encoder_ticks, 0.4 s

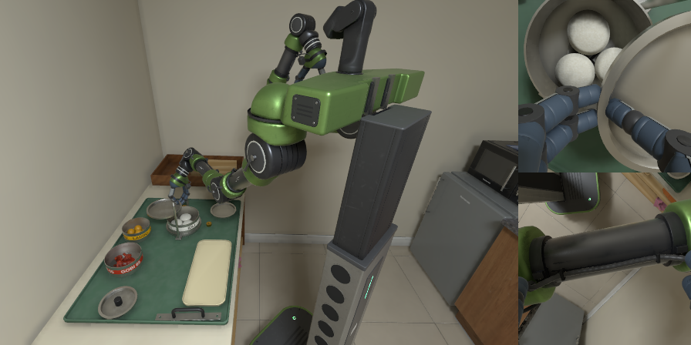R joints -5 80 126 -4 115 3, 276 -197 1513, 0 0 -100, 100 0 0, 126, tips 0 -75 146, 12 74 147, -12 74 147. L joints -11 42 53 -49 -100 -88, 698 205 965, 0 15 -99, 4 99 15, 2, tips 0 9 144, 12 -10 146, -12 -10 146. Torso joints 699. Base. Camera -289 667 1697, 61 -63 -48, -71 -70 3
1989,2957,3479,2007,3351,2077,126,0,-75,146,12,74,147,-12,74,147,1923,2524,2651,1492,912,1045,2,0,9,144,12,-10,146,-12,-10,146,699,0,0,2048

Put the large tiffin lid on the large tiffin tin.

1989,2957,3479,2007,3350,2076,126,0,-75,146,12,74,147,-12,74,147,1846,2514,2599,1511,903,1143,0,0,-14,131,12,11,135,-12,10,136,699,0,0,2048
